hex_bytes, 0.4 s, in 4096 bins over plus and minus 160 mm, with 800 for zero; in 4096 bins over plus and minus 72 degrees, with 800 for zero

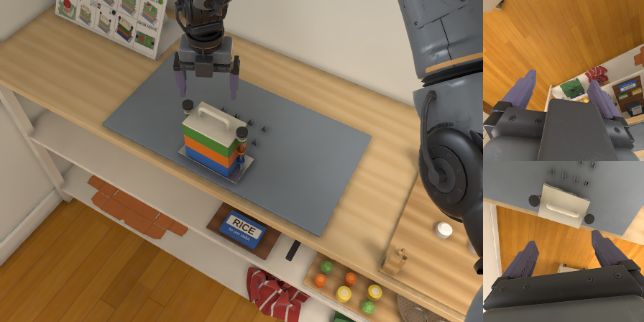R -52 652 629, 0 100 0, 100 0 -7, 94. L -18 783 -24, 0 100 0, -32 0 95, 94. Base. Camera 1794, 2 82 57, 100 -2 0

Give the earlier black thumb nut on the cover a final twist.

done
